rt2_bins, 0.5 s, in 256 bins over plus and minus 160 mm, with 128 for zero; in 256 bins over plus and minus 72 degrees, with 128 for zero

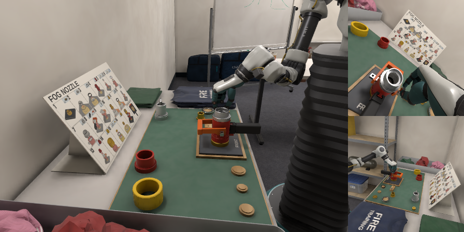R 480 -366 140, 3 -7 -100, 51 -86 7, 0, tips 15 36 125, 16 58 125, 7 44 69, -10 41 61, -21 40 55. Base. Camera 1227 -14 490, -72 -55 -42, -60 80 -2

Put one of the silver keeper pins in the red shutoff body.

0 128 128 122 128 128 128 255 128 128 128 128 128 128 128 128 128 128 128 128 128 128 128 128 128 128
